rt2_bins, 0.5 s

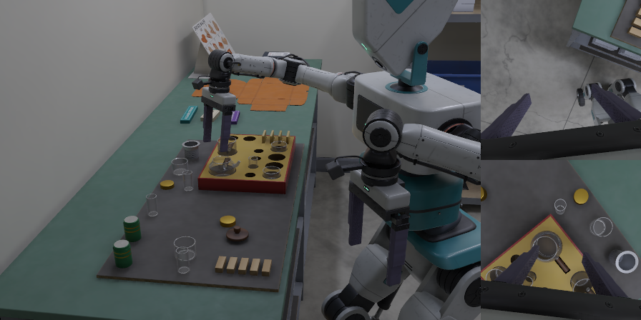R 452 -430 130, 14 4 -99, 26 -97 -1, 91. L 366 369 189, 0 0 -100, 0 -100 0, 128. Base. Camera 863 1138 802, -27 -87 -41, -95 31 -3

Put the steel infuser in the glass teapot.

0 147 44 124 124 144 127 103 128 128 128 128 128 128 0 128 128 128
